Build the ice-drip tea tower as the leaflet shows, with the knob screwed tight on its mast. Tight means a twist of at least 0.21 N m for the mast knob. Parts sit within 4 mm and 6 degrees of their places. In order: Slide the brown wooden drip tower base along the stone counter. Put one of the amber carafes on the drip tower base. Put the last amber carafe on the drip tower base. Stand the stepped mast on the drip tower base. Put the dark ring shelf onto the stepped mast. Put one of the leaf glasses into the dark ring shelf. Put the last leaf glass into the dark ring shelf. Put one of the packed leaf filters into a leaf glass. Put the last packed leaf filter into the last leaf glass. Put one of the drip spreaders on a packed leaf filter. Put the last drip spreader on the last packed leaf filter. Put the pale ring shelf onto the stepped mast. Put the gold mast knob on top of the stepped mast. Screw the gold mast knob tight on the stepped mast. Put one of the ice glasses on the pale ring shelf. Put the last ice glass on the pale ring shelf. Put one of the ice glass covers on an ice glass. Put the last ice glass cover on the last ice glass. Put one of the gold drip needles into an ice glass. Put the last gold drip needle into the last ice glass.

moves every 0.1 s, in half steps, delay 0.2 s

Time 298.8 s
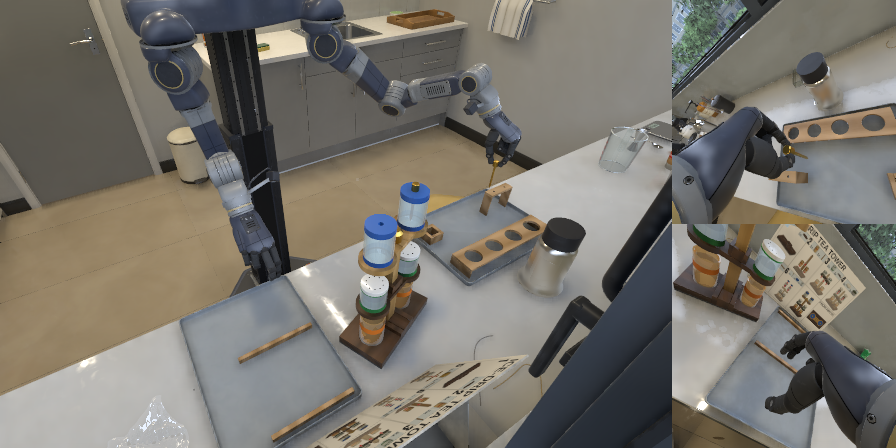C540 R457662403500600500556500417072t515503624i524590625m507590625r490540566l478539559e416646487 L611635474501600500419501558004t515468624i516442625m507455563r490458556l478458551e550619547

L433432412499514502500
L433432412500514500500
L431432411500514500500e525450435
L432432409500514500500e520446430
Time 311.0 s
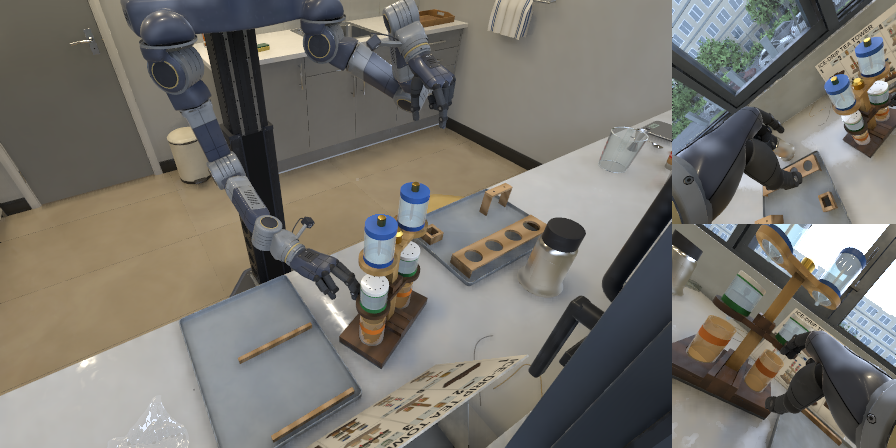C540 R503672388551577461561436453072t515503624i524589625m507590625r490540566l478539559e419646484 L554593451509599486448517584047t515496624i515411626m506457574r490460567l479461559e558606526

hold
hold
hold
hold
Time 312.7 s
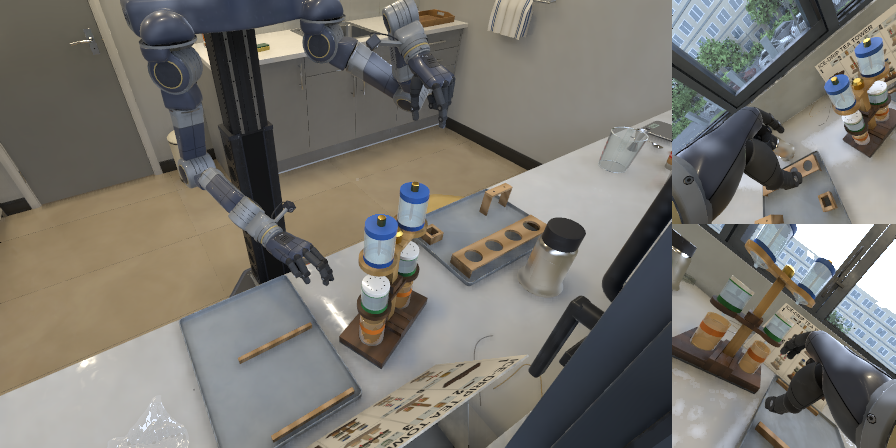C540 R483665397544580459559440446072t515503624i524590626m507590625r490540566l478539559e390646488 L554593451509599486448517584047t515496624i515411626m506457574r490460567l479461559e558606526

R416456526508518506500
R424460523507516505500
R440470519505512504500
R462482513503508503500
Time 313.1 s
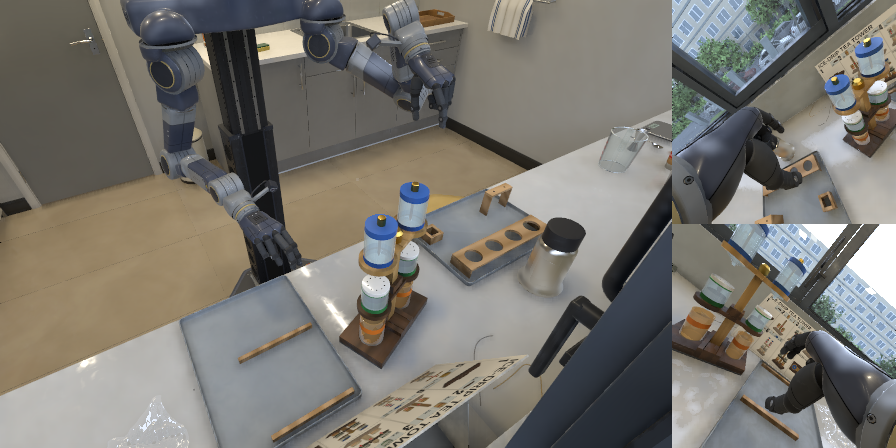C540 R465656402536583458553445436072t515503624i524590626m507590625r490540566l478539559e378642496 L554593451509599486448517584047t515496624i515411626m506457574r490460567l479461559e558606526

R482492506
hold
hold
hold
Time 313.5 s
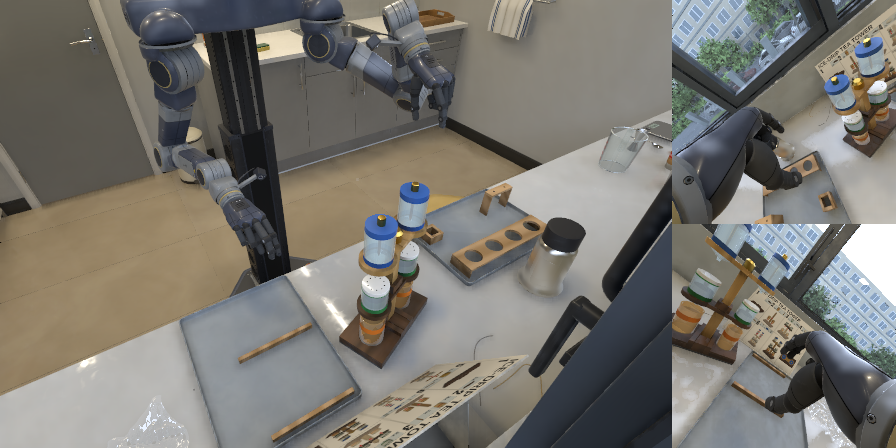C540 R459652404532585458551447432072t515503624i524590626m507590625r490540566l478539559e376640499 L554593451509599486448517584047t515496624i515411626m506457574r490460567l479461559e558606526

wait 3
R498500499
hold
R499500502
hold
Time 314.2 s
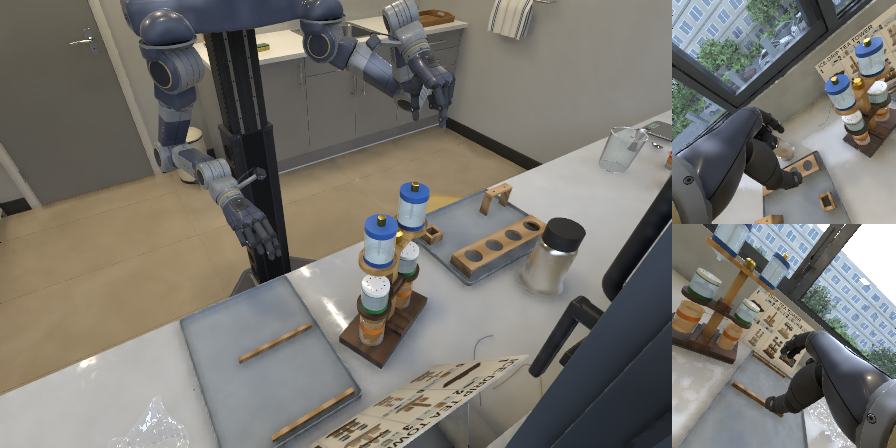C540 R459652404532585458551447432072t515503624i524590626m507590625r490540566l478539559e376641498 L554593451509599486448517584047t515496624i515411626m506457574r490460567l479461559e558606526

hold
hold
hold
hold
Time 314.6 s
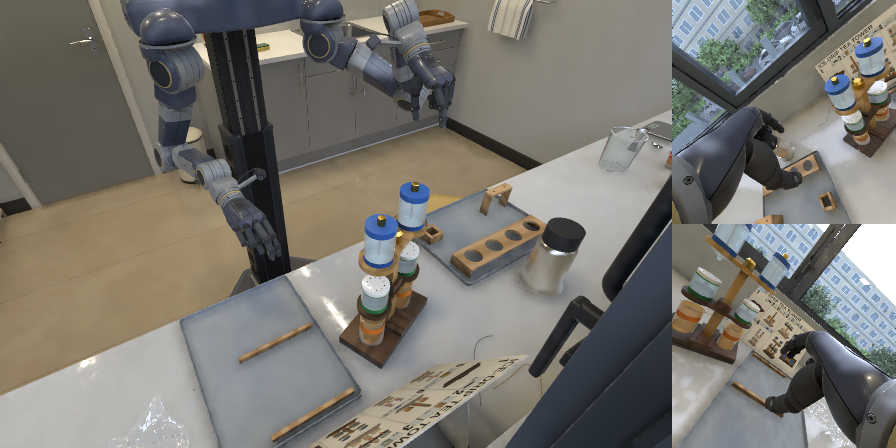C540 R459652404532585458551447432072t515503624i524590626m507590625r490540566l478539559e376641499 L554593451509599486448517584047t515496624i515411626m506457574r490460567l479461559e558606526

hold
hold
hold
hold
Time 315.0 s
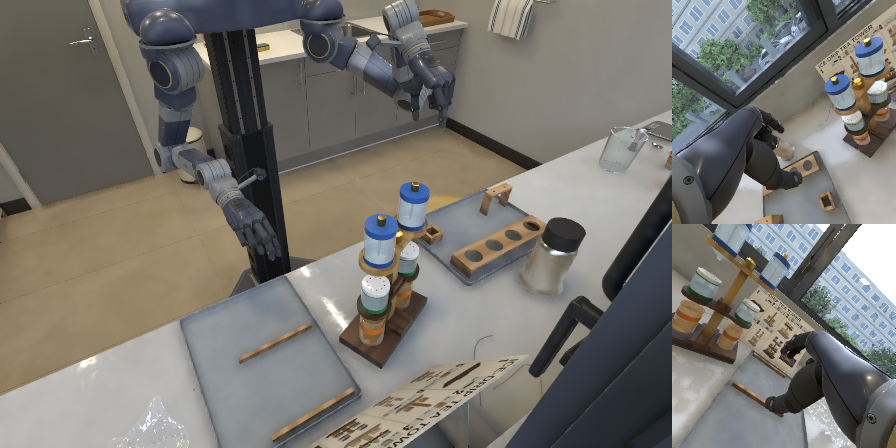C540 R459653404532585458551447432072t515503624i524590626m507590625r490540566l478539559e376641499 L554593451509599486448517584047t515496624i515411626m506457574r490460567l479461559e558606526

done
